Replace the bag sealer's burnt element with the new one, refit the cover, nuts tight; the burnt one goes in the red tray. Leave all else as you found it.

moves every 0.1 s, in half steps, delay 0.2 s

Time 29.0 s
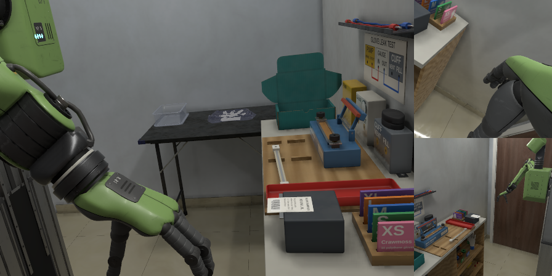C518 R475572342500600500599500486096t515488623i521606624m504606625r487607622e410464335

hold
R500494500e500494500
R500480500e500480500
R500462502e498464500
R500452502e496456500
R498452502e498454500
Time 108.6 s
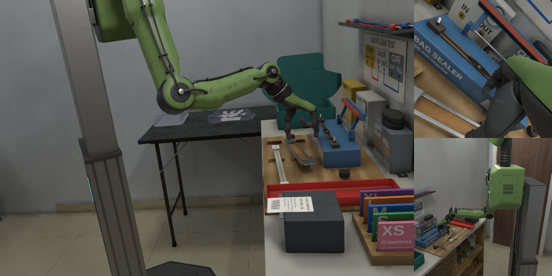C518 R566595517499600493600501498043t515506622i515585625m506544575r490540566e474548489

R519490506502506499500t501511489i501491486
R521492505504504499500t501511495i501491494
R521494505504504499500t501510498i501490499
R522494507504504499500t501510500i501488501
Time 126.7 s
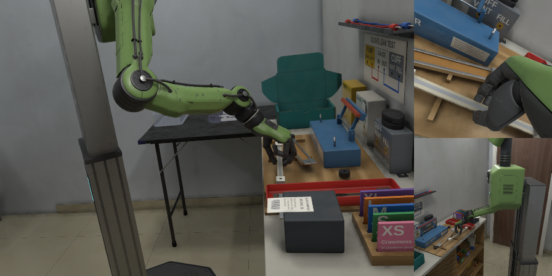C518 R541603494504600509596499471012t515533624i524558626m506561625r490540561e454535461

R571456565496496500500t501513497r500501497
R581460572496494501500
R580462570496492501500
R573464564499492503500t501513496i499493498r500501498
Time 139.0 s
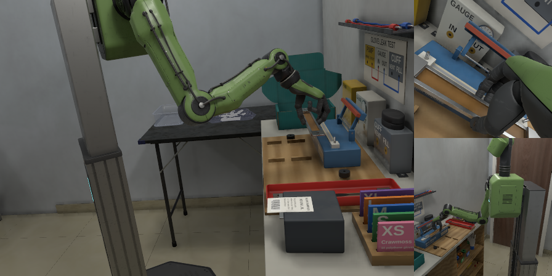C518 R572587524500600499599500487029t515523624i524567625m507568625r490540557e485559494

hold
hold
hold
R513502500
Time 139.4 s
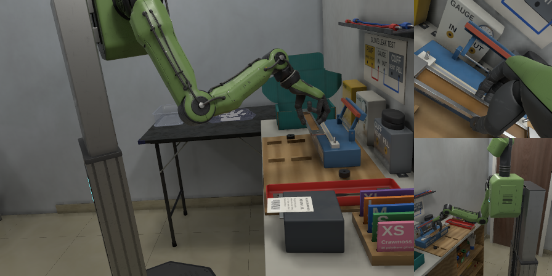C518 R572587524500600499599500487029t515523624i524567626m507568625r490540558e485559494

R526504496499500498500
R538504494499502498500
R542506493499502498500
R538504494
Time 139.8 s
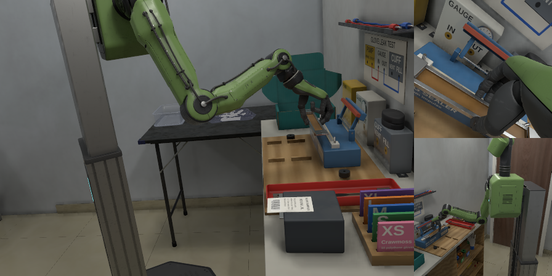C518 R577588523500600498599500486029t515523624i524567626m507568625r490540558e488558495

R530504495
R520504497
R512506498
hold
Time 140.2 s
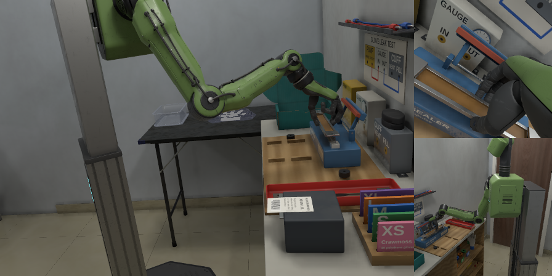C518 R584589522501600498599499486029t515523624i524567626m507568625r490540558e493557497

R500504500
R500504500502500499500
R500506500
R500508500
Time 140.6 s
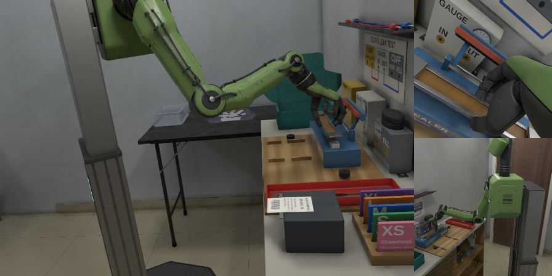C518 R584590522501600498599499486029t515523624i524567626m507568625r490540558e493557497

R500510500
R498510501
R498510501
hold
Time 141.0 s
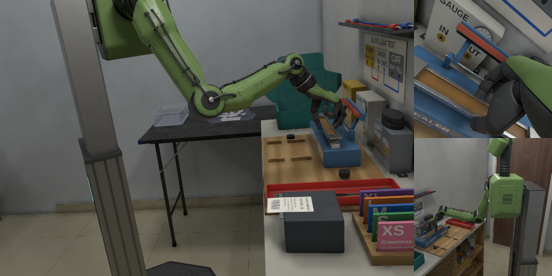C518 R584592522501600499599499486029t515523624i524567626m507568625r490540558e492557497

R500502500
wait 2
R500500500
R500502500501502497500
R500504500
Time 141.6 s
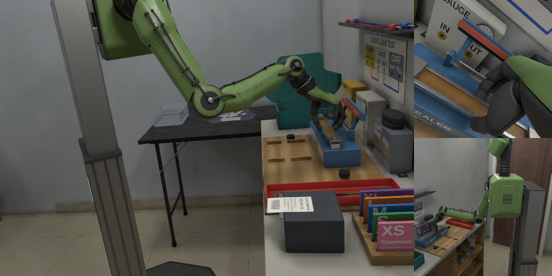C518 R584593522501600499599499486029t515523624i524567626m507568625r490540558e492557497

R500506500
R500508500500500500500
R498510501
hold
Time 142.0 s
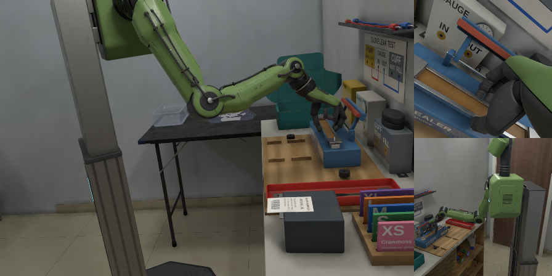C518 R584594522502600500599498485029t515523624i524567626m507568625r490540558e492557497

R500502500
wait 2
Rt501510498i499495499m500496499r500499501
Rt500504500i500498500m500499500r500499500
R498498501t500499500i500501500m500501500r500501500
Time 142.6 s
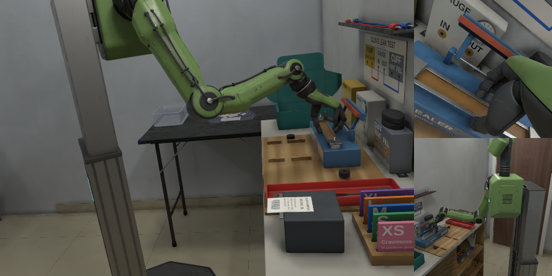C518 R584595522502600500599498485030t515523624i524568626m507568625r490539558e491557497

R498494501t500498500i500502500m500502500r500501499
R500482500t500497500i500503500m500503500
R499468498t500496500i500504500m500504500
R488458490497502499500t500496500i500508499m500506500r500500504
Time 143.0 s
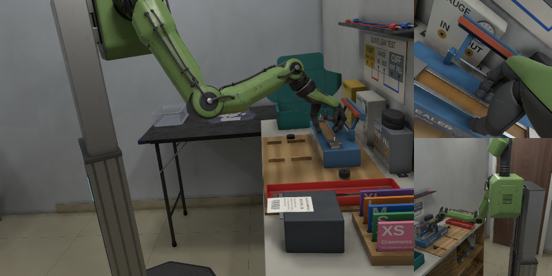C518 R584593522502600500599498485035t515520625i524570626m507571626r490540557e492557497

R474458478495504498500i499506499r500500505
R467466468492504496500t500499500r500500507
R467478470
R480488480496502500500r500501503
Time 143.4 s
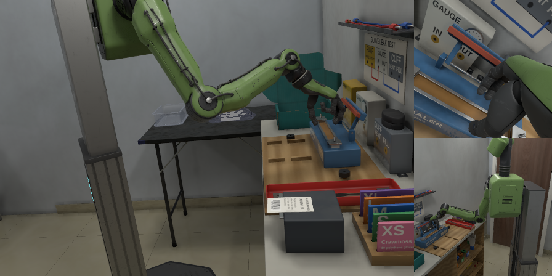C518 R579585517504600496598495483044t515517625i524577625m507576626r490540564e490557492

Ri500499500
R500500500500500500500
Rr500500501
hold
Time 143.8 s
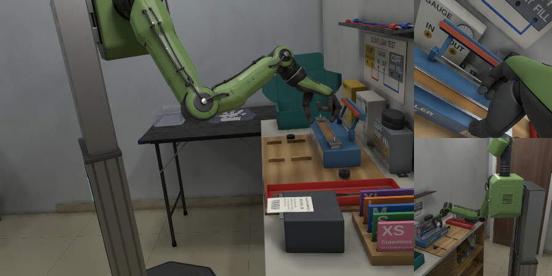C518 R578584516504600495598495482044t515517625i524576625m507576626r490540565e488557488

hold
Rt500497500i499505501m499496498
Rt500488501i497514502m498482488
Rt500478500i495523500m499470468
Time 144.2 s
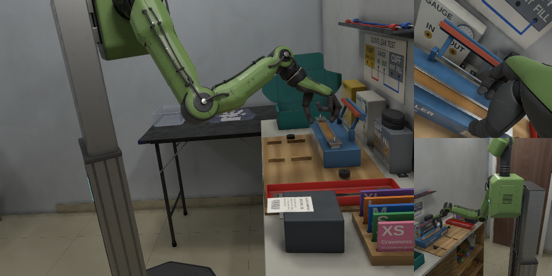C518 R577584515504600495598495482045t515517625i523577626m507575625r490540566e488557488

Rt500475498i494523497m500474458
Rt500482497i494515496m501486467
Rt500491498m501497484
Rm500499493
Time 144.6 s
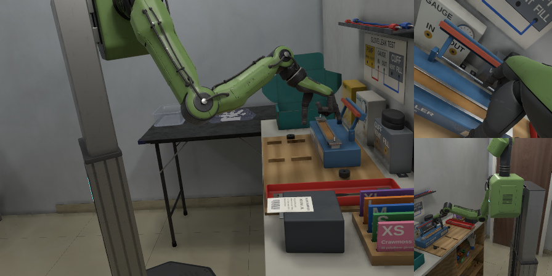C518 R577584515504600495598495482068t515491624i517604624m506544583r490540566e488557488

Rm500500495
hold
hold
hold
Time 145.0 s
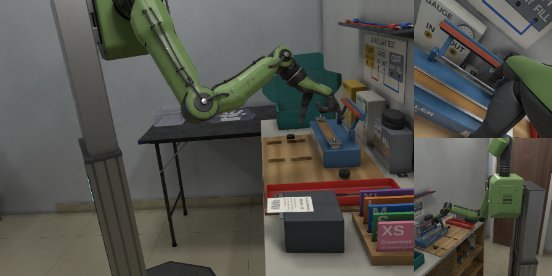C518 R578584515504600495598495482072t515488623i515606623m506543574r490540566e488557488

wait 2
R499504481500506500500t500511501i500487502
R500508460500514500500t500517501i500481502
R502510442500522500500t500516501
R503506435500528500500t500513500i500488500
R502504431502532499500t500514500i500488500
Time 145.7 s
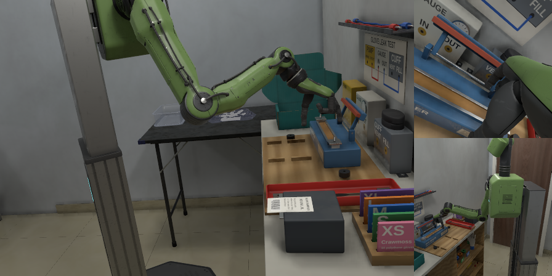C518 R578585510504600494597495476051t515501624i515591625m506543574r490540566e488555484

R502502431502534499500t500508500i500493500
R501502434502536499500t502526496i503476496m500500497r500500498
R501500435502536499500t500502500i500497500m500501500r501500500
R501502435500536500500t500503500i500495500r501500500
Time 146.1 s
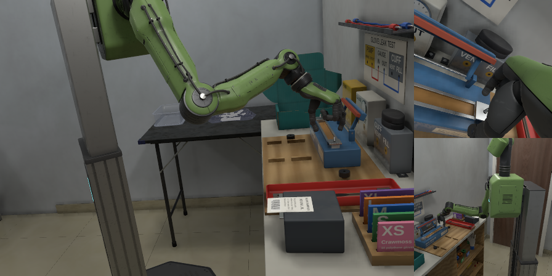C518 R578586497503600495589495455031t515515624i515578625m506543574r490540566e489551477

R501504435500536500500t499491502i498509502m500500502r500500501
R502508437500536500500
R501512440500536500500t500497500
R500522442502534499500
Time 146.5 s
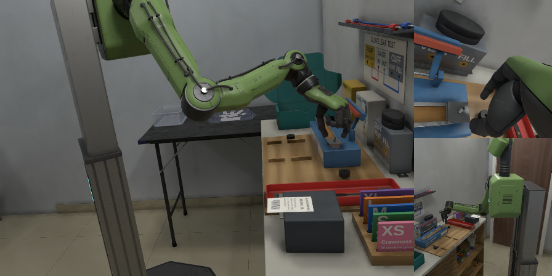C518 R578587484502600495574495433024t515519624i515573626m506544574r491540566e491548473

R500530449502530499500
R500540461504524500500
R501542474505518502500
R500540483504514500500
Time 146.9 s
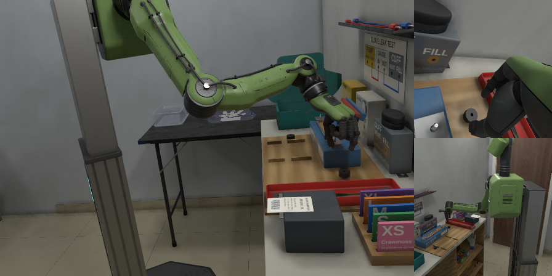C518 R579592473501600497557497418027t515517624i515576626m506543575r490540566e492547472

R500530487504510500500
R498518494
hold
hold
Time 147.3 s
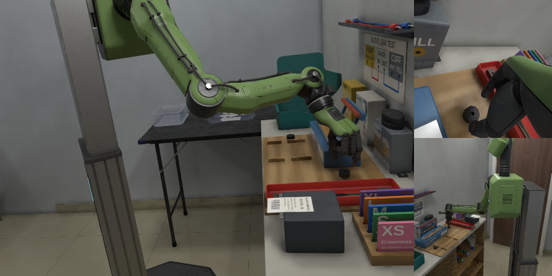C518 R579600470500600500549500413027t515517624i515576626m506543575r490540566e493547474

hold
R499506498498494501500
R499514498497488499500
R497520499497484499500
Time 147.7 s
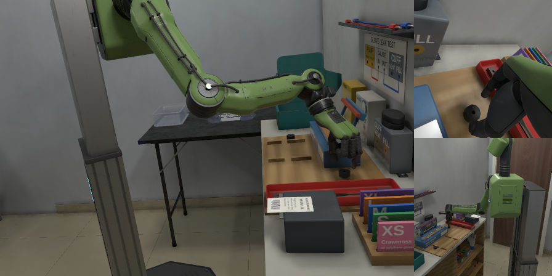C518 R579601469500600500552500414027t515517624i515576626m506543575r490540566e493547474

R498524501497484499500
R499526503500490500500
R499528503503496501500
R501518502
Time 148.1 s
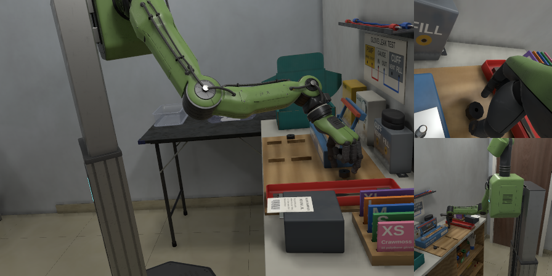C518 R578605469500600499559499419027t515517624i515576626m506543575r490540566e491548473

hold
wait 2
Rt500506500i500493499
hold
Ri500494500
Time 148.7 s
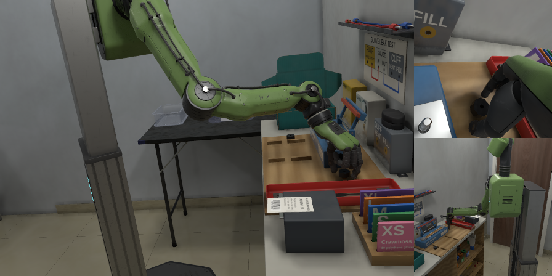C518 R578608470500600500559500419027t515517624i515576626m506543575r490540566e491549474

Rt500504500i500496500
Rt500503500i500496500
Rt500503500i500495500
Rt500504500i500495500
Rt500504500i500495500
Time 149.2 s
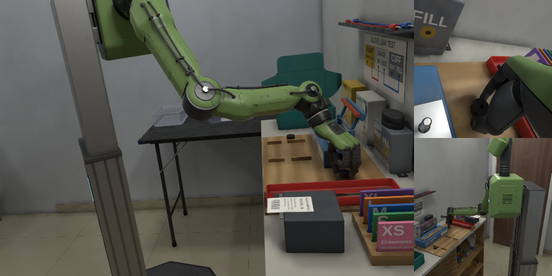C518 R578608470500600500559500419015t515525624i515567625m506543574r490540566e491549474

Rt500502499i500497499
Rt500508498i501491497m500500498r500500498
Rt501514496i502486495m500500497r500500497
Rt501516496i502485495m500500497
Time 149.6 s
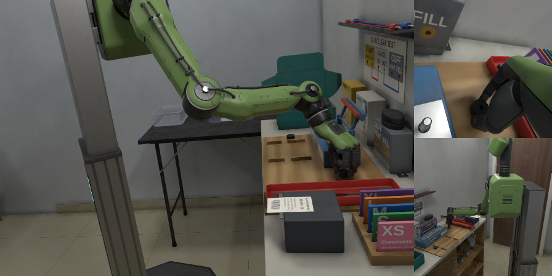C518 R578608470500600500559500419013t515526624i515565626m506543574r490540566e491549474

R500490500m500500497r500500497
R500476500497500499500i502486496m500500497r500500497
R500458506495498498500m500500497
R500444517495494498500m500500497r500500497
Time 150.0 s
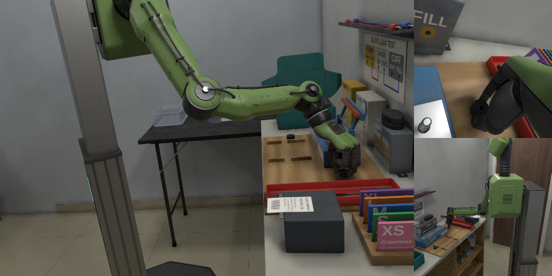C518 R578606469500600500559500419012t515527624i515563625m506544571r490540562e491548473

R502434533496490500500
R504430552496486501500m500500497r500501497
R506432562498484501500
R504440563501486502500m500500497r500501498
